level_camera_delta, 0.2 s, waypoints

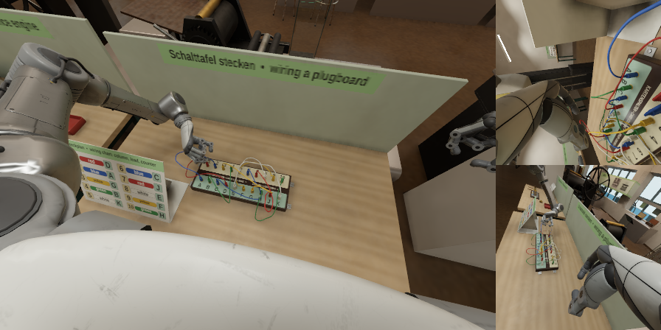R 476 346 223, -15 98 -12, -62 0 79, 12, tips 16 30 122, 18 71 124, 7 47 80, -11 44 71. L -148 606 406, 81 55 -19, 24 -1 97, 12, tips 16 -31 122, 18 -71 124, 7 -47 80, -11 -43 71. Base. Head 13 59. Camera 1609, 0 86 51, 100 0 0

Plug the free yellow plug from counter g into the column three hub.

R500500500500500500499t500500500i500500499m500500500r500500500 L486442478499497502500t500500500i500500500m500500500r500500500 B500500500
